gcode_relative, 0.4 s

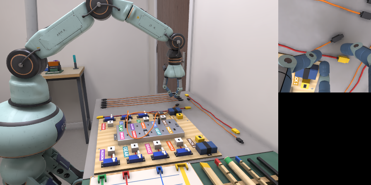R 605 -18 72, 1 1 -100, 96 -27 1, 27, tips 0 -14 147, 32 19 147, -12 6 146. Base. Camera 302 -831 367, 15 94 -31, 98 -17 -4

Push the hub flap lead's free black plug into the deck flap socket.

G91 G1 X6.3 Y4.9 Z-12.5 A0.0 B0.0 C0.0 S27.1
